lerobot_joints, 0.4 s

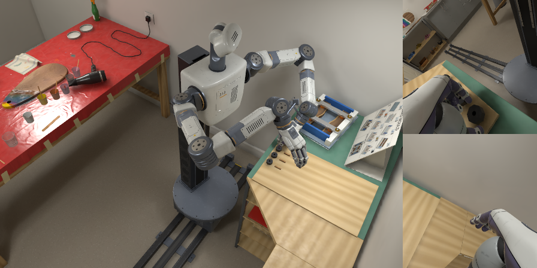R joints 102 30 -75 104 -110 97 -110, 551 -73 1222, 0 0 -100, 100 0 0, 96, tips 15 -12 123, 21 106 124, 4 106 125, -13 107 122, -28 104 102. L joints 62 75 -90 118 108 -52 -73, 345 243 879, 0 0 -100, 19 98 0, 28, tips 15 -17 125, 15 -76 126, 6 -44 74, -9 -40 66, -21 -39 60. Torso joints 743. Base. Camera 934 -936 2296, -49 46 -74, 68 73 1
{"right_j1.pos": 102.4, "right_j2.pos": 30.4, "right_j3.pos": -74.6, "right_j4.pos": 104.3, "right_j5.pos": -109.9, "right_j6.pos": 97.3, "right_j7.pos": -110.3, "right_grip.pos": 100, "right_thumb_x.pos": 15.0, "right_thumb_y.pos": -12.0, "right_thumb_z.pos": 123.1, "right_index_x.pos": 21.1, "right_index_y.pos": 105.7, "right_index_z.pos": 124.2, "right_middle_x.pos": 3.9, "right_middle_y.pos": 106.3, "right_middle_z.pos": 125.3, "right_ring_x.pos": -12.5, "right_ring_y.pos": 106.7, "right_ring_z.pos": 121.6, "right_little_x.pos": -28.1, "right_little_y.pos": 104.4, "right_little_z.pos": 102.2, "left_j1.pos": 61.7, "left_j2.pos": 75.2, "left_j3.pos": -90.4, "left_j4.pos": 118.4, "left_j5.pos": 107.8, "left_j6.pos": -52.3, "left_j7.pos": -73.1, "left_grip.pos": 29, "left_thumb_x.pos": 15.2, "left_thumb_y.pos": -16.8, "left_thumb_z.pos": 124.6, "left_index_x.pos": 15.3, "left_index_y.pos": -75.9, "left_index_z.pos": 125.5, "left_middle_x.pos": 6.4, "left_middle_y.pos": -43.7, "left_middle_z.pos": 74.2, "left_ring_x.pos": -9.5, "left_ring_y.pos": -40.3, "left_ring_z.pos": 65.9, "left_little_x.pos": -21.0, "left_little_y.pos": -38.6, "left_little_z.pos": 59.7, "t1.pos": 742.5, "forward.pos": 0.0, "left.pos": 0.0, "turn_left.pos": 0.0}

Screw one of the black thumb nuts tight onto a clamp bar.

{"right_j1.pos": 102.4, "right_j2.pos": 30.3, "right_j3.pos": -74.6, "right_j4.pos": 104.2, "right_j5.pos": -110.0, "right_j6.pos": 97.3, "right_j7.pos": -110.3, "right_grip.pos": 100, "right_thumb_x.pos": 14.9, "right_thumb_y.pos": -12.0, "right_thumb_z.pos": 123.1, "right_index_x.pos": 21.1, "right_index_y.pos": 105.6, "right_index_z.pos": 124.3, "right_middle_x.pos": 3.9, "right_middle_y.pos": 106.3, "right_middle_z.pos": 125.3, "right_ring_x.pos": -12.6, "right_ring_y.pos": 106.7, "right_ring_z.pos": 121.6, "right_little_x.pos": -28.1, "right_little_y.pos": 104.3, "right_little_z.pos": 102.2, "left_j1.pos": 60.6, "left_j2.pos": 74.5, "left_j3.pos": -90.7, "left_j4.pos": 117.4, "left_j5.pos": 107.4, "left_j6.pos": -51.3, "left_j7.pos": -74.0, "left_grip.pos": 29, "left_thumb_x.pos": 15.3, "left_thumb_y.pos": -16.9, "left_thumb_z.pos": 124.6, "left_index_x.pos": 15.3, "left_index_y.pos": -75.3, "left_index_z.pos": 125.5, "left_middle_x.pos": 6.4, "left_middle_y.pos": -43.9, "left_middle_z.pos": 73.5, "left_ring_x.pos": -9.5, "left_ring_y.pos": -40.4, "left_ring_z.pos": 65.9, "left_little_x.pos": -21.3, "left_little_y.pos": -39.1, "left_little_z.pos": 59.5, "t1.pos": 742.5, "forward.pos": 0.1, "left.pos": 0.0, "turn_left.pos": 0.0}
